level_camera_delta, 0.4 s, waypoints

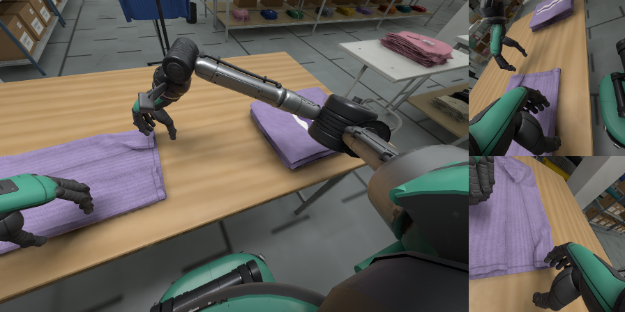R -178 355 322, 5 100 -4, -96 6 26, 60, tips 15 9 125, 21 84 125, 4 84 125, -13 84 122, -28 87 110. L -294 353 85, -2 99 -14, -54 -13 -83, 59, tips 15 -10 124, 21 -84 125, 4 -84 125, -12 -84 122, -28 -86 109. Base. Head -22 44. Camera 425, 6 81 58, 100 -7 0

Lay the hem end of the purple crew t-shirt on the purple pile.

R440513532502444505500t500500500i500500500m500500500r500500500l500500500 L588518569512555495501t500500500i500500500m500500500r500500500l500500500 B500500500 E500500
